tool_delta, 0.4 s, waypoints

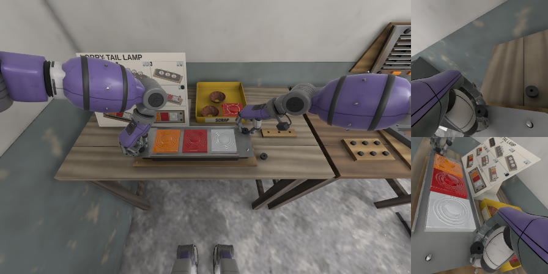R 157 455 359, 0 100 0, -82 0 58, 18, tips 16 30 124, 23 63 125, 6 63 125, -11 43 56. L -237 455 277, 1 100 0, 78 0 63, 18, tips 14 -30 124, 23 -63 125, 5 -63 125, -11 -43 56. Base. Head 0 54. Camera 514, 0 81 58, 100 0 0

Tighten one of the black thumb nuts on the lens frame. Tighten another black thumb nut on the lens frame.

R501499499500500493502t500498500i500502500m500501500r500500500 L500499500501500493502t500502500i500498500m500499500r500500500 B500500500 E500499
